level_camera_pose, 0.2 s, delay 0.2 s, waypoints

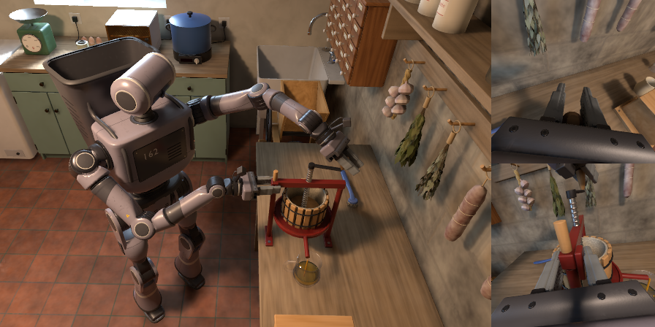R 129 897 916, 99 7 16, 16 0 -99, 36. L 377 773 877, 72 52 -46, -54 0 -84, 28. Camera 1195, 2 66 75, 100 -3 0
R532724479599507516516500401036 L594693469572552454446500416028

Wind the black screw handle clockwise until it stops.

R533724479598507516517500401000 L587694459572552454446500416022
